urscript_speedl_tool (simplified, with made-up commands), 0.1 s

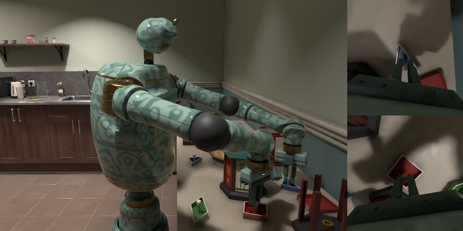R 270 457 779, 0 100 4, -83 2 -56, 15. L 468 469 957, 0 100 0, 81 0 -59, 14. Base. Camera 509, 0 20 98, 100 1 0

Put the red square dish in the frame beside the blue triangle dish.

right: speedl(in_tool([0.000, 0.000, 0.000, 0.00, 0.00, 0.00]), a=5)
right: rq_move(255)
left: speedl(in_tool([0.000, 0.000, 0.000, 0.00, 0.00, 0.00]), a=5)
left: rq_move(255)
set_base([0.000, 0.000, 0.00])
